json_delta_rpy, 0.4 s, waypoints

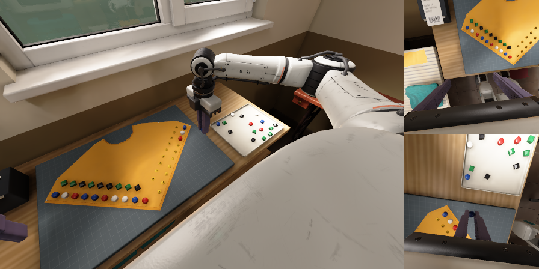R 459 -301 878, 0 0 -100, -100 0 0, 17. L 340 230 1040, 0 0 -100, 0 -100 0, 128. Base. Camera 132 -47 1322, 52 -39 -76, -60 -80 0

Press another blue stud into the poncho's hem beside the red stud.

{"right": {"position": {"x": 25.9, "y": 84.0, "z": -3.6}, "rotation": {"roll": 0.2, "pitch": -0.2, "yaw": 0.1}, "grip": 0.00}, "left": {"position": {"x": 0.0, "y": 0.1, "z": -0.2}, "rotation": {"roll": -0.1, "pitch": 0.0, "yaw": 0.0}}, "base": {"forward": -0.1, "left": 0.0, "turn_left": 0.0}}
